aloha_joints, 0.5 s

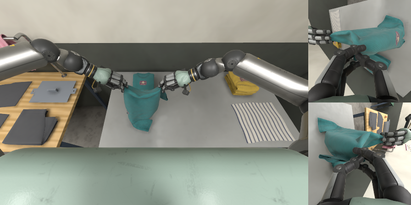R joints 63 55 -70 114 -48 17 57, 482 -46 1179, 1 82 -57, 1 57 82, 0, tips 0 2 141, 23 -7 141, 0 16 149, -23 -7 141. L joints 91 66 -100 113 -47 27 54, 482 162 1180, 0 -71 -71, -1 71 -71, 0, tips 0 -2 140, 23 6 141, 0 -16 149, -23 4 141. Torso joints 939. Base. Head 0 60. Camera 122 1 1648, 49 0 -87, 0 -100 0
[1.592, 1.161, -1.744, 1.972, -0.816, 0.471, 0.946, 0.00, 0.000, -0.002, 0.140, 0.023, 0.006, 0.141, 0.000, -0.016, 0.149, -0.023, 0.004, 0.141, 1.093, 0.968, -1.230, 1.983, -0.829, 0.289, 1.001, 0.00, 0.000, 0.002, 0.141, 0.023, -0.007, 0.141, 0.000, 0.016, 0.149, -0.023, -0.007, 0.141, 0.939, 0.000, 0.000, 0.000, 0.001, 1.050]

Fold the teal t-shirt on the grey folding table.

[1.593, 1.161, -1.744, 1.971, -0.816, 0.472, 0.946, 0.00, 0.000, -0.013, 0.132, 0.023, 0.006, 0.141, 0.000, 0.005, 0.140, -0.023, 0.004, 0.141, 1.093, 0.968, -1.230, 1.982, -0.829, 0.290, 1.001, 0.00, 0.000, 0.016, 0.132, 0.023, -0.007, 0.141, 0.000, -0.007, 0.140, -0.023, -0.007, 0.141, 0.939, 0.000, 0.000, 0.000, 0.002, 1.047]
